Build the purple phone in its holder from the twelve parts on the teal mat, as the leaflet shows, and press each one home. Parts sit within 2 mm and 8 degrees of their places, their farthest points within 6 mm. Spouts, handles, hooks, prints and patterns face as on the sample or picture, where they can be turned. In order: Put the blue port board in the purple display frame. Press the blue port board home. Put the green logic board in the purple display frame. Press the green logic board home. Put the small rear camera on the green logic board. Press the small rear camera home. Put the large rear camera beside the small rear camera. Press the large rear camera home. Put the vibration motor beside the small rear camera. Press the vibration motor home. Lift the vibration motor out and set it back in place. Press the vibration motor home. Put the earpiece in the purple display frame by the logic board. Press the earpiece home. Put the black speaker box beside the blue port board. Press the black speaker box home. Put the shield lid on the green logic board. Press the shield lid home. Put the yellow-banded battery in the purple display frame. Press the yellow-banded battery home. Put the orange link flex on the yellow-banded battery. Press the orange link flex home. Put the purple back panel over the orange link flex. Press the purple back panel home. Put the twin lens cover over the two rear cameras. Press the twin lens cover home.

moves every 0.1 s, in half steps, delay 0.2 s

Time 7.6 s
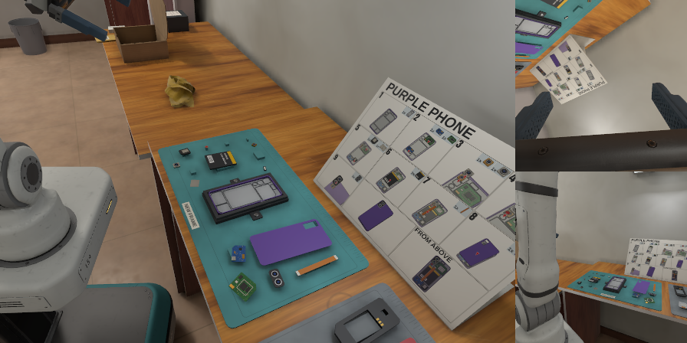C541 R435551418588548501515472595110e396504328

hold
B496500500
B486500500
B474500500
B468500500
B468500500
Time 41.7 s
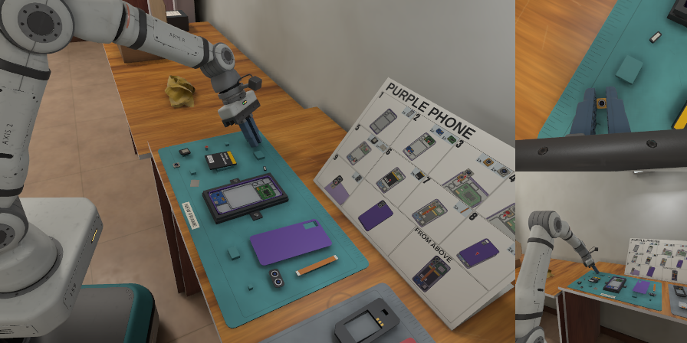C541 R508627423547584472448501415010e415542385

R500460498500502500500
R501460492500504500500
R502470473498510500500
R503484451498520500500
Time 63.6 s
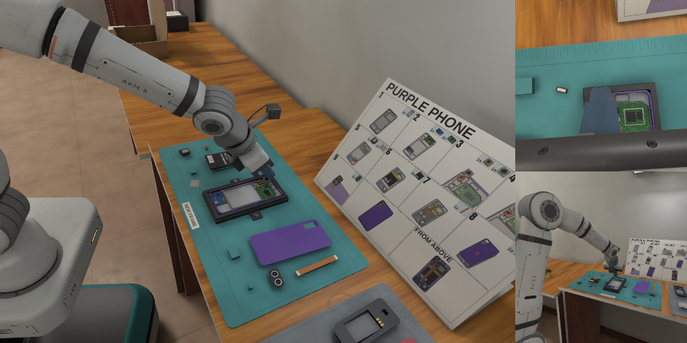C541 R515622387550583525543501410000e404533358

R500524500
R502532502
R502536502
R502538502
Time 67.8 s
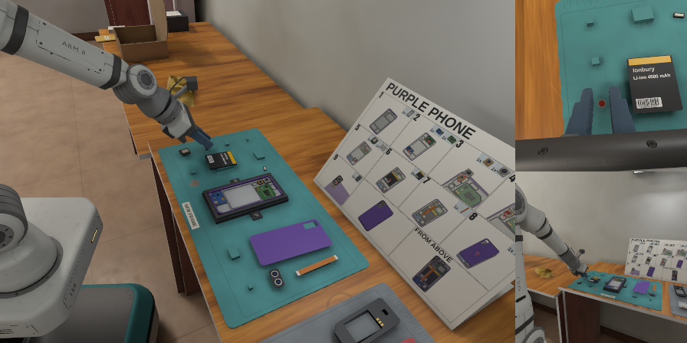C541 R477624417560577523535500406017e380529356

hold
hold
R500500500500500500497
R500500500500500500496
hold
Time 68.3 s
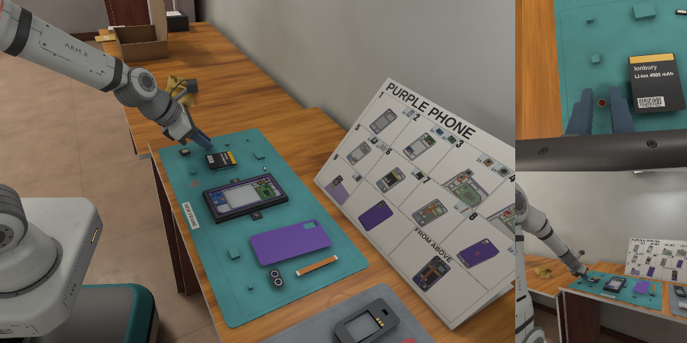C541 R477625417560577523535500406017e381529357

R500500500500500500497
hold
R500498500500500500497
hold
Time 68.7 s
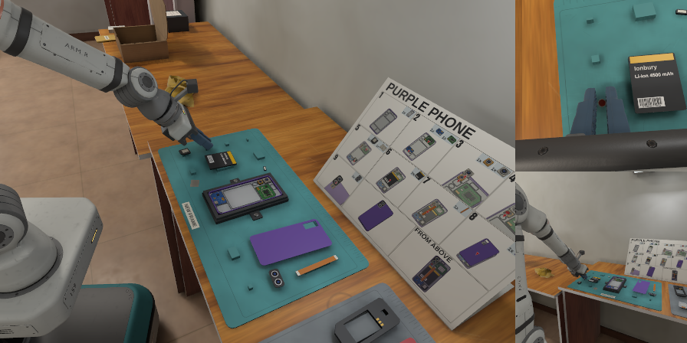C541 R477625417560577523535500406010e381529357

hold
hold
hold
R500488500
R500474500
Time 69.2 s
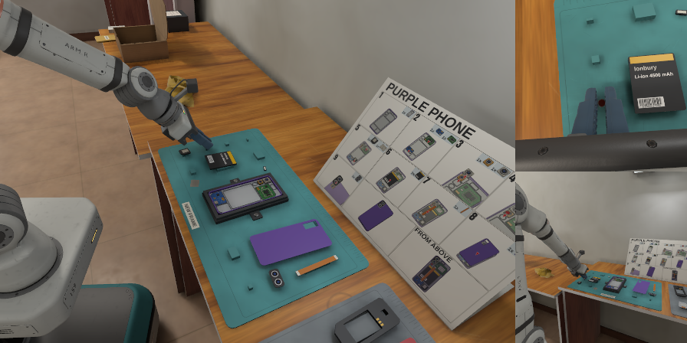C541 R477625417560577523535500406008e381529357

R502464498500502500500
R505464495500504500500
R516476484500510500500
R528488470502518500500
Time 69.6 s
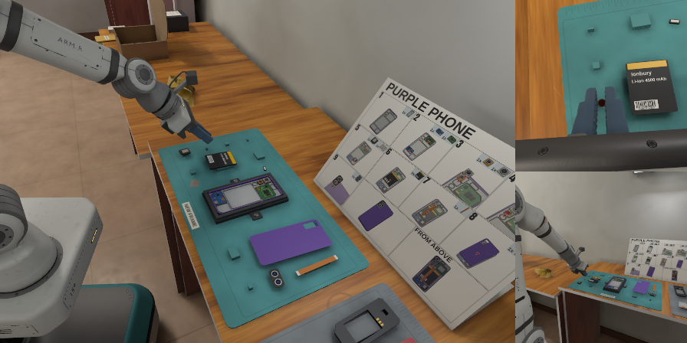C541 R477619417560577522534500406008e379529355

R538498458502526500500
R545500449500532500500
R547500447500534500500
R547500447500534500500
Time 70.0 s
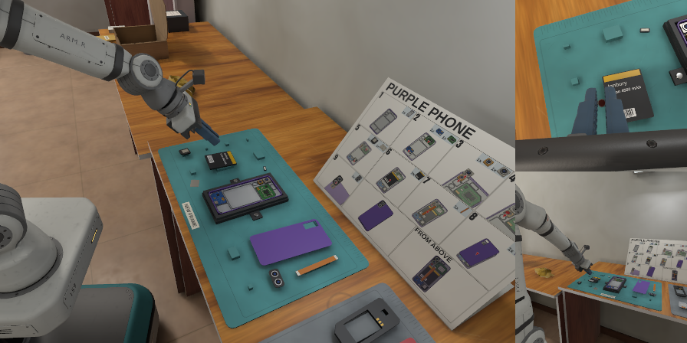C541 R483617410563577514520501402008e379529355

R547500447502532498500
R547500447502532498500
R547500447500534500500
R547500447500534500500
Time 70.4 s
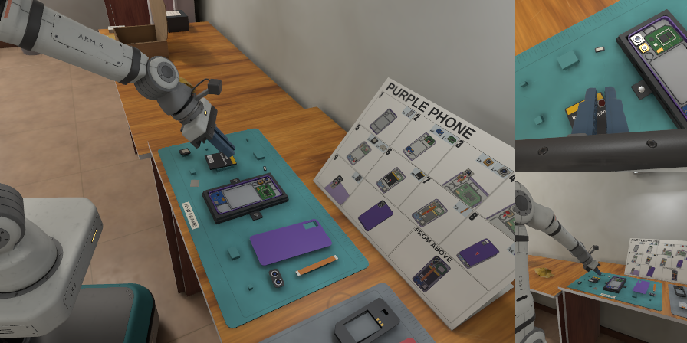C541 R494617398565576499495502400008e385529358

R547500447500532500500
R545500449500532500500
R536506458500526500500
R526512470500520498500
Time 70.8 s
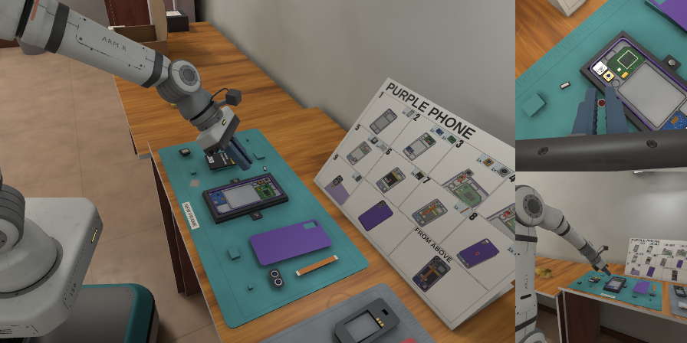C541 R504617387562577483471502404008e392530361

R514514482
R505514495500504500500
hold
hold
